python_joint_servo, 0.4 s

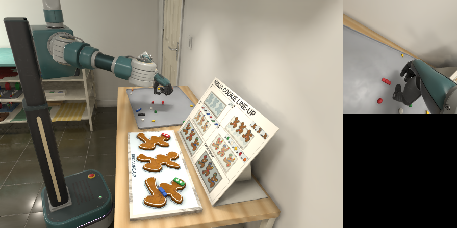R joints 79 52 -91 118 43 -93 103, 519 -186 60, -1 0 -100, 81 -58 -1, 13, tips 18 27 106, 18 67 107, 6 43 74, -10 40 66, -21 39 60. Torso joints 687. Base. Camera -67 -1187 554, 48 74 -46, 85 -52 5
arm.servo_j([1.371, 0.903, -1.588, 2.059, 0.757, -1.629, 1.794])
arm.gripper.move(0.013)
arm.move_thumb(0.018, 0.027, 0.106)
arm.move_index(0.018, 0.067, 0.107)
arm.move_middle(0.006, 0.043, 0.074)
arm.move_ring(-0.010, 0.040, 0.066)
arm.move_little(-0.021, 0.039, 0.060)
torso.move(0.687)
base.move(0.000, 0.000, 0.000)

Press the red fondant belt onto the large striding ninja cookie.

arm.servo_j([1.314, 0.818, -1.610, 1.980, 0.691, -1.572, 1.789])
arm.move_middle(0.006, 0.044, 0.074)
arm.move_ring(-0.010, 0.040, 0.067)
